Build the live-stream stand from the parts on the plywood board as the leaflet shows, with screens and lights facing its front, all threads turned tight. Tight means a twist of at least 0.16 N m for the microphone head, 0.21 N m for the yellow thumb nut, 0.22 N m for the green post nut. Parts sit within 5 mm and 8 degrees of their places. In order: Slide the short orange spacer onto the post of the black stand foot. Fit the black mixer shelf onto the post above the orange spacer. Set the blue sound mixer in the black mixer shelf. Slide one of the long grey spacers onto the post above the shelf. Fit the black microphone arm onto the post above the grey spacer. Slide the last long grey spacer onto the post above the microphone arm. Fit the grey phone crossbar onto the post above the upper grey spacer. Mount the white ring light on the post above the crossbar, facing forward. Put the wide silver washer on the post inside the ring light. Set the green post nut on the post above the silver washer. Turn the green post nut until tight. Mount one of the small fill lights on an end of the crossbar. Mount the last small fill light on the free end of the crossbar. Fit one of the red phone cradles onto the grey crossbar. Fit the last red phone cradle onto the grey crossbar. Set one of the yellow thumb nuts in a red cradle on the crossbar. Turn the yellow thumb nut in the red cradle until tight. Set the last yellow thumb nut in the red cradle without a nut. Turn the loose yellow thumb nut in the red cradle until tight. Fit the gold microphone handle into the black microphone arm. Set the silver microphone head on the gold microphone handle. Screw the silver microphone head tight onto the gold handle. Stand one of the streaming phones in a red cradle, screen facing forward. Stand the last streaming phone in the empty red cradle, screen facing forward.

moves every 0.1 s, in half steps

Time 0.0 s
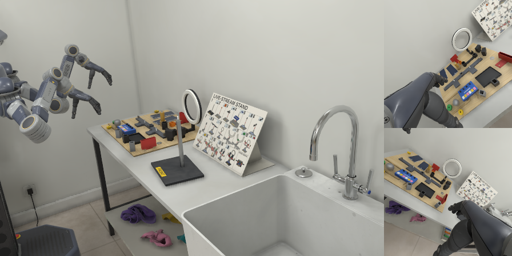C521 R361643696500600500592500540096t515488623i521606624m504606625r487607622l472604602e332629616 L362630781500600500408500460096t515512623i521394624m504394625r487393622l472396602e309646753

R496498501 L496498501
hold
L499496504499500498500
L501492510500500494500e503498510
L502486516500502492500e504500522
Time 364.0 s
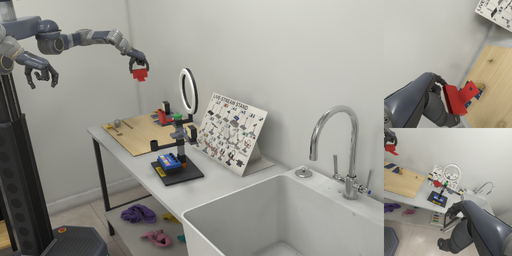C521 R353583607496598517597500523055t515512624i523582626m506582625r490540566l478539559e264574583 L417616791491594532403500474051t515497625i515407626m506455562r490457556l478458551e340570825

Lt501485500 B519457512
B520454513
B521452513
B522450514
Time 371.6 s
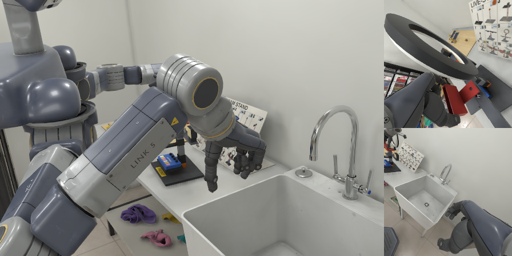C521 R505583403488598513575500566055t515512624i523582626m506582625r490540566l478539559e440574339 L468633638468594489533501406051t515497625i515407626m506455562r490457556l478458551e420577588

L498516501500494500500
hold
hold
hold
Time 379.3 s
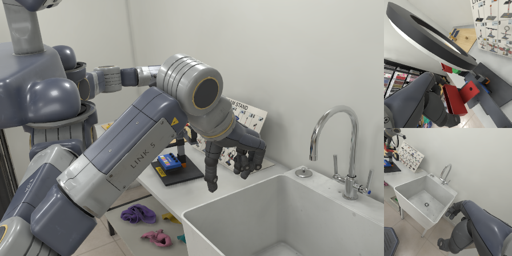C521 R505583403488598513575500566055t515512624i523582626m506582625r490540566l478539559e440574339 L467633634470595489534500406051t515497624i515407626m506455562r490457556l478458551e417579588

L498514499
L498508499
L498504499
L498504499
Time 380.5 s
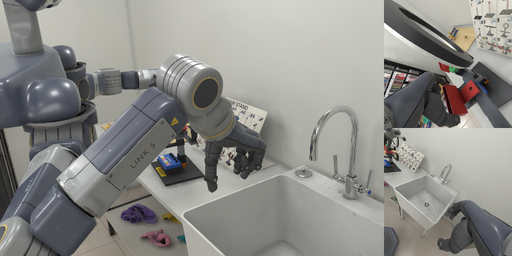C521 R505583403488598513575500566055t515512624i523582626m506582625r490540566l478539559e440574339 L467637634470595489534500406051t515497624i515407626m506455562r490457556l478458551e417581588

L501500498
L500504500
L498508501
L498510499e506498500
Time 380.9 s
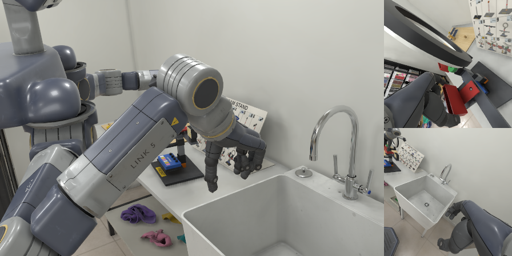C521 R505583403488598513575500566055t515512624i523582626m506582625r490540566l478539559e440574339 L467638634470595489534500406051t515497624i515407626m506455562r490457556l478458551e417581587

L498510499
L498508501500500500500
L498510499
L498506499
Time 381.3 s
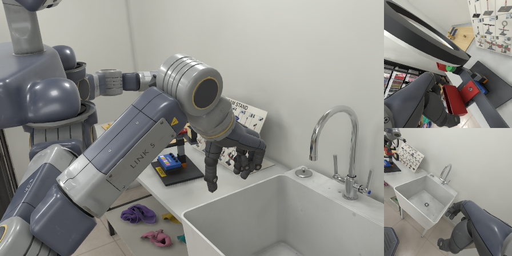C521 R505583403488598513575500566055t515512624i523582626m506582625r490540566l478539559e440574339 L467640634469595489534500406051t514497624i515407626m506455562r490457556l478458551e418581587

hold
hold
hold
L498494501
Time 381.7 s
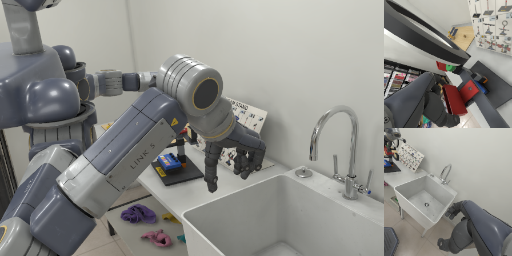C521 R505584403488598513575500566055t515512624i523582626m506582625r490540566l478539559e440574339 L467640634469595490534500406051t514497624i515407626m506455562r490457556l478458551e418582587

L498482501
L498470501
L498462499
L497466497
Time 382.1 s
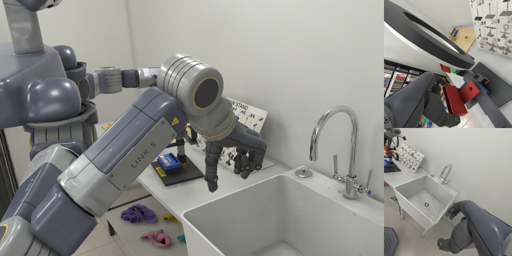C521 R505583403488598513575500566055t515512624i523582626m506582625r490540566l478539559e440574339 L467634634470595489534500406051t515497624i515407626m506455562r490457556l478458551e417579588

L498474499
L498486499
hold
hold
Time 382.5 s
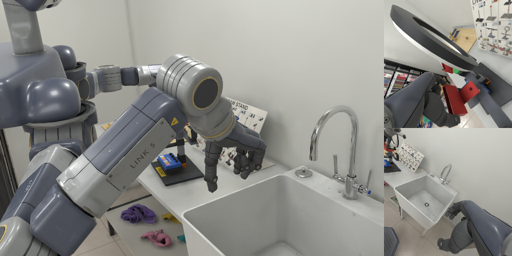C521 R505583403488598513575500566055t515512624i523582626m506582625r490540566l478539559e440574339 L467632634470595489534500406051t515497624i515407626m506455562r490457556l478458551e417578588

hold
L498506499
L498514499
L498516499
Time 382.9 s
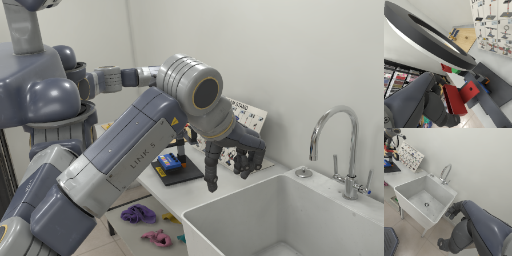C521 R505583403488598513575500566055t515512624i523582626m506582625r490540566l478539559e440574339 L467634634470595489534500406051t515497624i515407626m506455562r490457556l478458551e417579588

L498514499
L498510499
L498506499
L498504499
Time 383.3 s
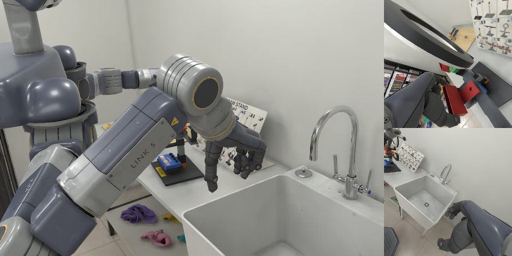C521 R505583403488598513575500566055t515512624i523582626m506582625r490540566l478539559e440574339 L467636634470595489534500406051t515497624i515407626m506455562r490457556l478458551e417580588

L498504499
L498506499
L499506498
L499506498
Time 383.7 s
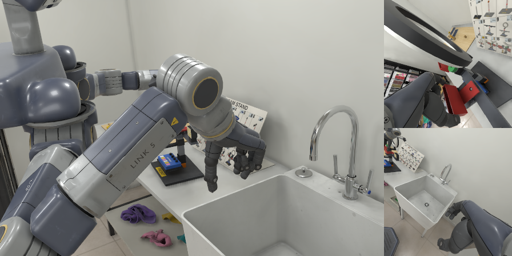C521 R505583403488598513575500566055t515512624i523582626m506582625r490540566l478539559e440574339 L467638634470595489534500406051t515497624i515407626m506455562r490457556l478458551e418581588

L498506499
L498506499
L498504501e502496499
L498502499
